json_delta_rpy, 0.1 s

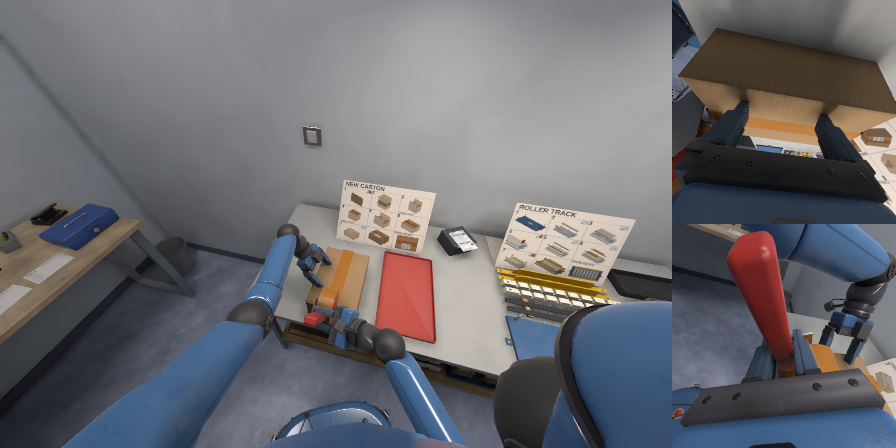R 377 -1 230, 60 71 -37, 77 -39 50, 26. L 580 -44 122, -24 -48 -84, 89 -45 0, 93. Base. Camera 106 -13 882, 69 -12 -72, -17 -99 0

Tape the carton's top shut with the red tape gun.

{"right": {"grip": 0.00}, "left": {"grip": 1.00}}
